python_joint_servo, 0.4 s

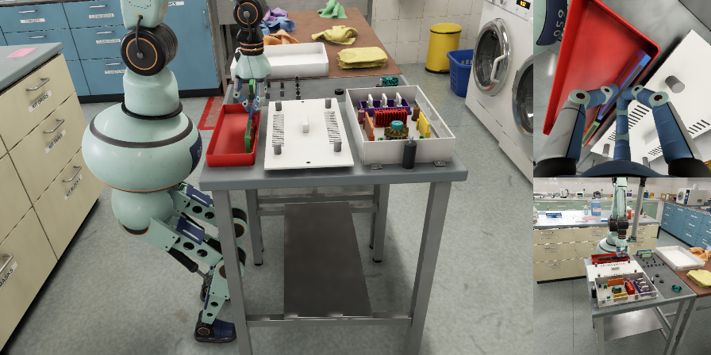R joints 8 -4 146 2 30 -7, 221 -37 49, -5 -1 -100, 100 -4 -5, 2, tips 0 -15 146, 6 4 144, -5 3 146. Torso joints 202. Base. Camera 276 -1119 513, -3 84 -54, 100 -1 -7
arm.servo_j([0.142, -0.072, 2.549, 0.027, 0.530, -0.125])
arm.gripper.move(0.002)
arm.move_thumb(0.000, -0.015, 0.146)
arm.move_index(0.006, 0.004, 0.144)
arm.move_middle(-0.005, 0.003, 0.146)
torso.move(0.202)
base.move(0.000, 0.000, 0.000)

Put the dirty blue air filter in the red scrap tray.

arm.servo_j([0.142, -0.068, 2.549, 0.028, 0.526, -0.126])
arm.gripper.move(0.000)
arm.move_thumb(0.000, -0.016, 0.147)
arm.move_index(0.007, 0.004, 0.144)
arm.move_middle(-0.006, 0.003, 0.146)
